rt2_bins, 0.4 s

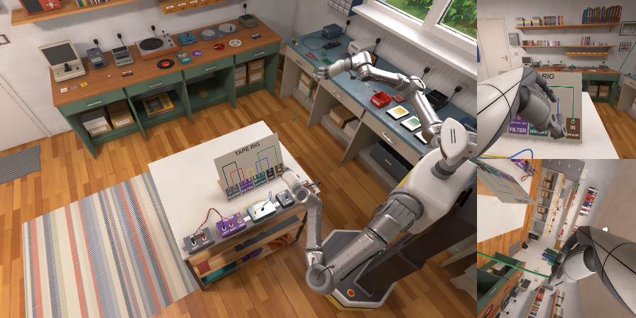R 786 -139 571, 93 12 -36, -12 99 2, 0, tips 19 45 121, 18 68 124, 7 49 68, -11 47 60. L 561 251 252, 38 -60 -71, -92 -15 -37, 14, tips 16 -29 122, 17 -73 124, 7 -47 80, -11 -44 71. Base. Camera 154 982 1408, 46 -40 -79, -68 -74 -2

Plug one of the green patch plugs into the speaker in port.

0 128 128 128 128 128 128 255 128 128 128 128 128 128 128 128 128 128 128 128 128 128 128 128 128 128 220 128 128 128 128 128 128 128 128 128 128 128 128 109 185 104
